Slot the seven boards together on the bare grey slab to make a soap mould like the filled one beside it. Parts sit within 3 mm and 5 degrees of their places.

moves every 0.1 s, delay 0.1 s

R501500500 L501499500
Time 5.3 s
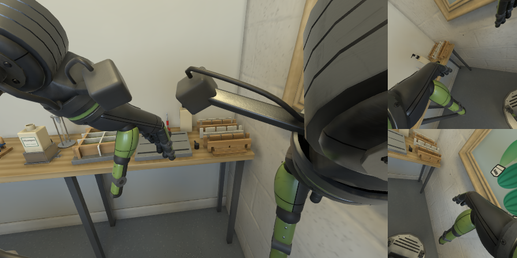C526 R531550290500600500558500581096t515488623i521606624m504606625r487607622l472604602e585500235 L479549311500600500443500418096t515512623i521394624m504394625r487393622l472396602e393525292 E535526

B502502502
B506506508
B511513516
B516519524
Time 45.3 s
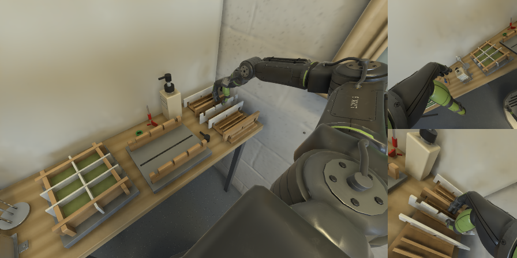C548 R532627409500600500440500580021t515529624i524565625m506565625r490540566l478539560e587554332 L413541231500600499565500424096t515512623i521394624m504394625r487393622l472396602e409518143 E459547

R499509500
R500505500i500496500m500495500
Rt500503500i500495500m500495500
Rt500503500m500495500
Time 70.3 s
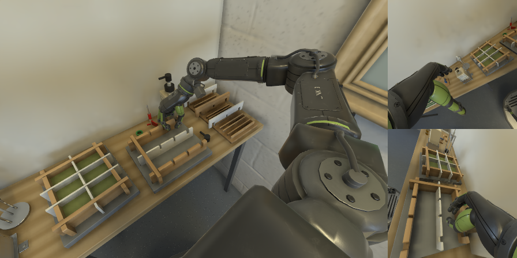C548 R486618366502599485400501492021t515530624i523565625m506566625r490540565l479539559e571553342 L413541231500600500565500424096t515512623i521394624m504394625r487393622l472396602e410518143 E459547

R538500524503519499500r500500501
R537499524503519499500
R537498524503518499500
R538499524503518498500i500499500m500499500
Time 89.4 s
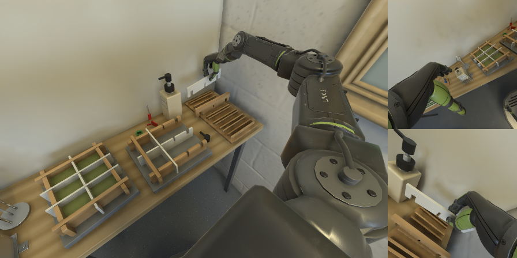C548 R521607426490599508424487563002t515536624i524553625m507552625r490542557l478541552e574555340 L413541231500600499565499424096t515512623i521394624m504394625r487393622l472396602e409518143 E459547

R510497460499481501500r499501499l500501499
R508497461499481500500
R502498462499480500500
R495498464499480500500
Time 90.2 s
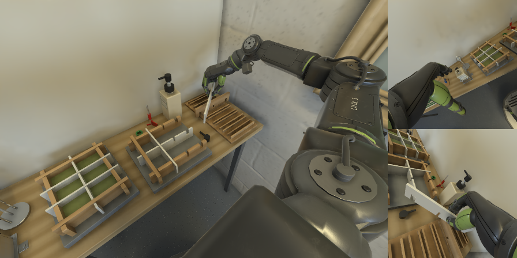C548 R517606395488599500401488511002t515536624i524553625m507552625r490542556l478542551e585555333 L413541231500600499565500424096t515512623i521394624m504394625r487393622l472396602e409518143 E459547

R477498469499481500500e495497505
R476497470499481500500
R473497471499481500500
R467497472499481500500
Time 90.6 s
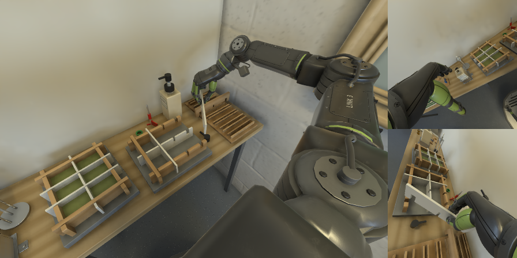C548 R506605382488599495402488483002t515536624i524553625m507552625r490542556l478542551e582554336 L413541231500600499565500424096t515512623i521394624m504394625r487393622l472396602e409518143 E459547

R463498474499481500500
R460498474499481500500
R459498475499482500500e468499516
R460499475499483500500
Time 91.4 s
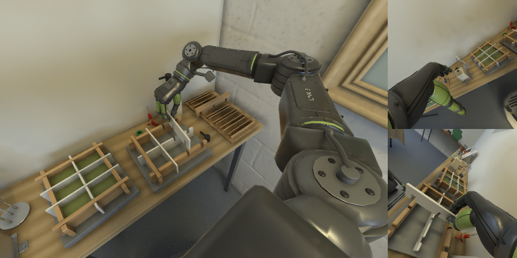C548 R478610364492599488420487441001t515536624i524553625m507552625r490542556l478542551e560557346 L413541231500600499565499424096t515512623i521394624m504394625r487393622l472396602e410518143 E459547

R500516499
R500509499t500512496i499496498
hold
R500500500
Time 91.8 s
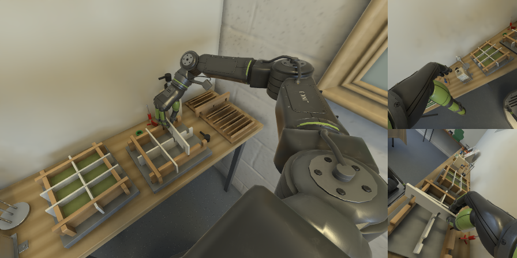C548 R478615364492599488420487441002t515536624i524554625m507552625r490542556l478542551e559559346 L413541231500600499565500424096t515512623i521394624m504394625r487393622l472396602e409518143 E459547

hold
hold
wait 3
R500500499500499500500
R500502499501497499500
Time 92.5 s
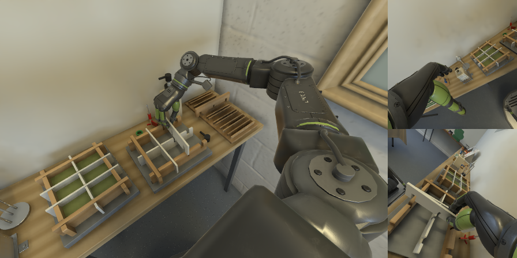C548 R478615364492599488421487441002t515536624i524554625m507552625r490542556l478542551e559560346 L413541231500600499565500424096t515512623i521394624m504394625r487393622l472396602e410518143 E459547

R500505499501495499500
R500508499501495499500
R500511499501496499500
R500513499e495502501
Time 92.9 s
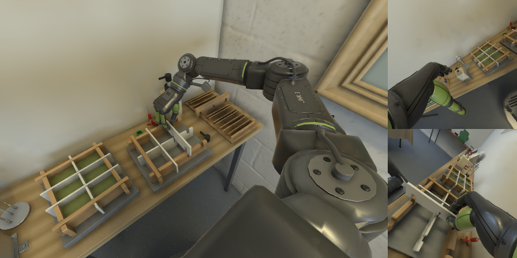C548 R478619364495599489425489435002t515536624i524554625m507552625r490542556l478542551e556561347 L413541231500600499565500424096t515512623i521394624m504394625r487393622l472396602e410518143 E459547

R500514499e496502501
R500512500
R500510500
R501508499
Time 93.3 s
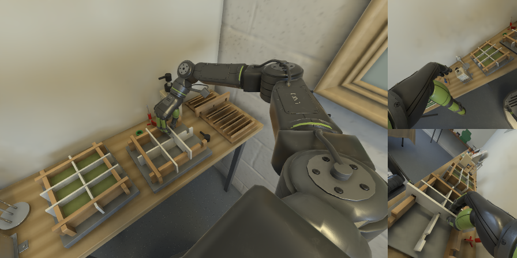C548 R478625364495599489425489435002t515536624i524554625m507552625r490542556l478542551e555562347 L413541231500600499565500424096t515512623i521394624m504394625r487393622l472396602e410518143 E459547

R501506499
R500503500
hold
hold
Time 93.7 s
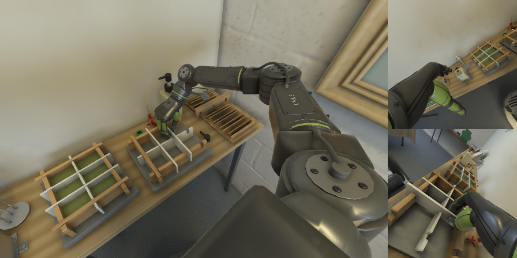C548 R478627364495599489425489435002t515536624i524554625m507552625r490542556l478542551e555563347 L413541231500600499565500424096t515512623i521394624m504394625r487393622l472396602e410518143 E459547

hold
hold
Rt499512496i499497499
hold
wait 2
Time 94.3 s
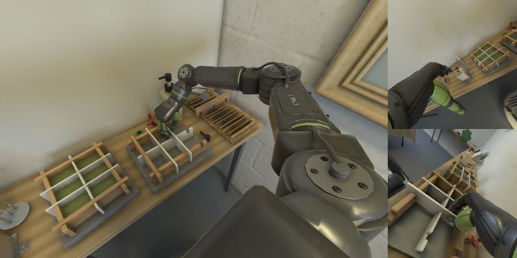C548 R478627364495599489425489435002t515536624i523554625m507552626r490542556l478542551e555563347 L413541231500600499565500424096t515512623i521394624m504394625r487393622l472396602e410518143 E459547

hold
R501500500
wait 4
R501501499
R501504499
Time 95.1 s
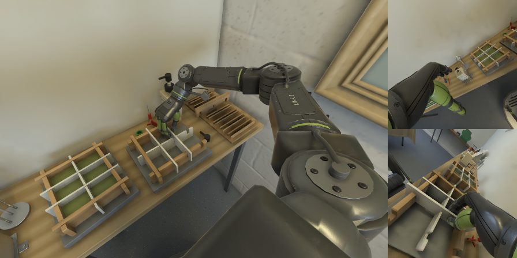C548 R478627364495599489425489435002t515536624i523554625m507552626r490542556l478542551e555563347 L413541231500600499565500424096t515512623i521394624m504394625r487393622l472396602e410518143 E459547

R501506500
R501506500
R501506500t499509497i500497499m499495497
R501505500t500503499i500499500m500498499
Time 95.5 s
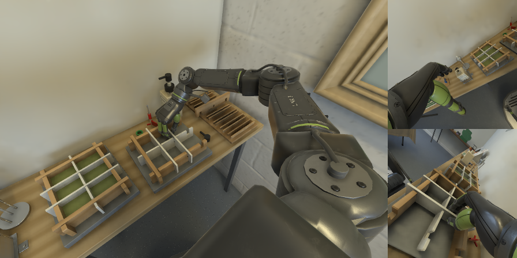C548 R479630364495599489425489435002t515537624i523554625m507553626r490542556l478542551e554565347 L413541231500600499565500424096t515512623i521394624m504394625r487393622l472396602e410518143 E459547

R500503500t500499500i500501500m500501500
R500501500t500496500i500503500m500503500
Rt500495500i500505500m500505500
R501500500499500501500t500491500i500510500m500513499r500500503l501498502
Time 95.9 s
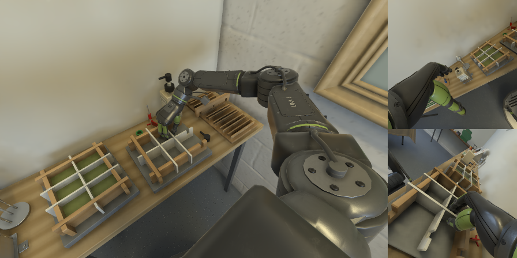C548 R478632364495599490425489435006t515534624i524556625m507555626r490542556l478542551e554565347 L413541231500600499565500424096t515512623i521394624m504394625r487393622l472396602e410518143 E459547

Rt500495500i500507500m500510500r500499504l500499503
R500499499500500500500m500506500r500500505l500499504
Ri500501500r500500504l500499503
R500498499r500500504l501497504
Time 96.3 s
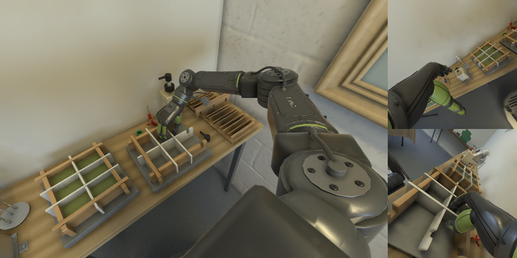C548 R479632364494599489425488435021t515528624i524564625m507565625r490542561l478541555e554566347 L413541231500600499565500424096t515512623i521394624m504394625r487393622l472396602e410518143 E459547

R500494500r500500502l501499504
R501488500r500500502l501499503
R501479500
R501473500l500500501
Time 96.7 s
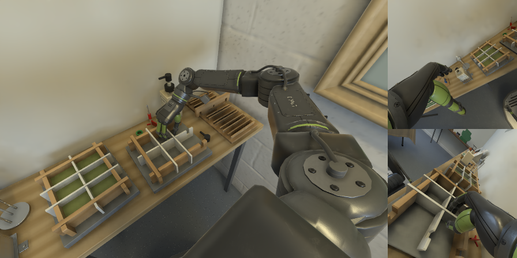C548 R479628364494599489425488435021t515528624i524564625m507565625r490542564l479539559e555564346 L413541231500600499565499424096t515512623i521394624m504394625r487393622l472396602e410518143 E459547

R505474503500503499500r500499501e509487499
R510479507500507499500i500501500e515487497
R515487511500512499500
R520494516500516499500r500499501
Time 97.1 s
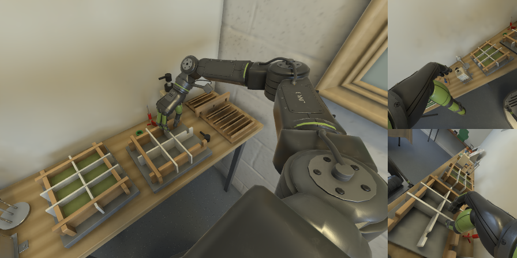C548 R482618366494599490420489441022t515528624i524565625m507565625r490541565l478539560e561559346 L413541231500600499565499424096t515512623i521394624m504394625r487393622l472396602e410518143 E459547

R523498518500517499500
R523499518500518498500t500499500i500501500m500501500
R523499518501518498500
R523499519501518499500
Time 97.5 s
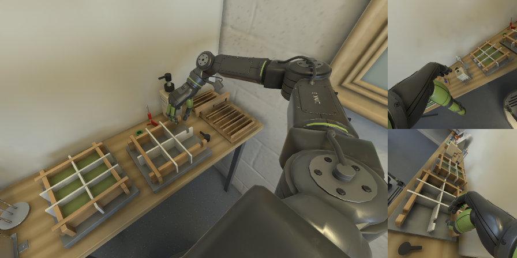C548 R491617374494599491407491464023t515528624i524566625m507566625r490540566l478539560e571558342 L413541231500600499565500424096t515512623i521394624m504394625r487393622l472396602e409518143 E459547

R523499519500518499500
R523499518500518498500
R523500518501518498500
R523499518501519498500t500499500i500501500m500501500
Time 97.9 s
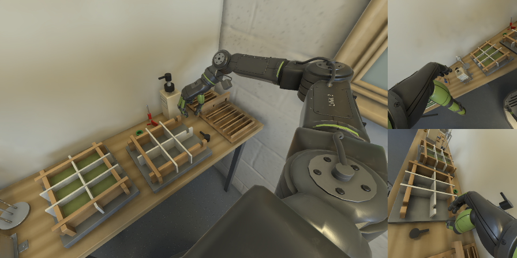C548 R502617383494600494401494491024t515527624i524566625m507566625r490540566l478539560e579557338 L413541231500600499565500424096t515512623i521394624m504394625r487393622l472396602e409518143 E459547

R523499519501519498500
R522499519501518499500
R521499520500518499500e510495494
R519499522500518498500e506495496
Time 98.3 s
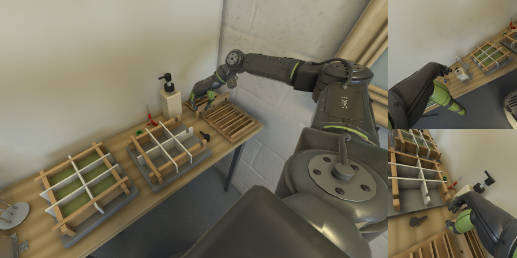C548 R512618391495600496402496519025t515527624i524567625m507567625r490540566l478539560e584555334 L413541231500600499565500424096t515512623i521394624m504394625r487393622l472396602e409518143 E459547

R517499525501518498500e502497499
R516500526501518498500
R516499528501518498500
R515499528500518498500
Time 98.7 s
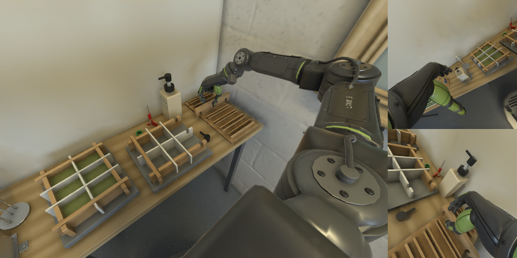C548 R520618402497600498411498545025t515527624i524567625m507567625r490540566l478539560e584555334 L413541231500600499565500424096t515512623i521394624m504394625r487393622l472396602e409518143 E459547

R515499528501519498500
R514499527501518498500
R514500526501517498500
R513501524501516499500
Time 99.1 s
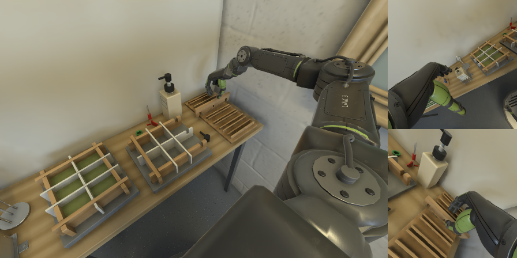C548 R527618415499600499427500568025t515527624i524567625m507567625r490540566l478539560e581555336 L413541231500600499565500424096t515512623i521394624m504394625r487393622l472396602e409518143 E459547

R510505518500512499500
R506509512500508499500
R503509506501504499500
R500506501
